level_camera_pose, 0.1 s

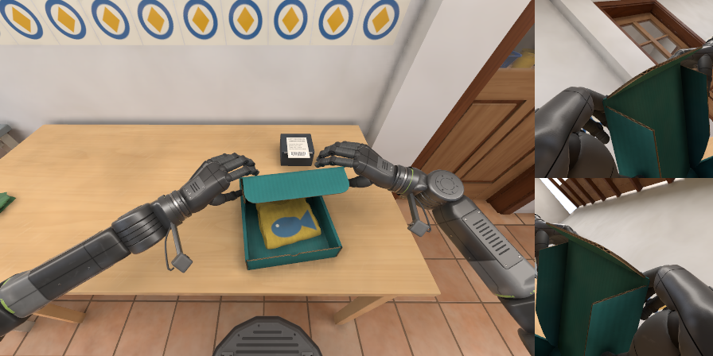R 141 363 342, -76 53 38, -54 -84 8, 57, tips 15 10 124, 21 82 125, 4 81 125, -13 77 121, -27 79 109. L -48 363 312, 63 52 58, -49 84 -23, 55, tips 14 -9 124, 21 -79 125, 4 -79 125, -13 -75 122, -27 -77 110. Base. Head 0 46. Camera 574, 0 75 66, 100 0 0
R535591335424553538446416508057t500500500i500500500m500500500r500500500l500500500 L488591328563552558451584477055t500500500i500500500m500500500r500500500l500500500 B500500500 E500500

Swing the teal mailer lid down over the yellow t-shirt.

R535594333423548542447415501041t500505500i500499500 L488594325562548562450585484054t501498500
